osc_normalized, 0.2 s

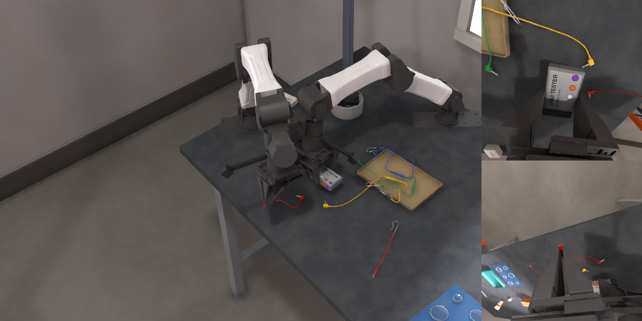R 517 -228 152, 22 5 -98, -85 -49 -21, 6. L 338 -80 50, 1 0 -100, 71 -71 1, 51. Camera 1558 -123 1343, -70 -11 -70, -6 99 -9

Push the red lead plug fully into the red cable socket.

[0.000, 0.000, 0.000, 0.000, 0.000, 0.000, 1.00, 0.000, 0.000, 0.000, 0.000, 0.000, 0.000, -0.09]
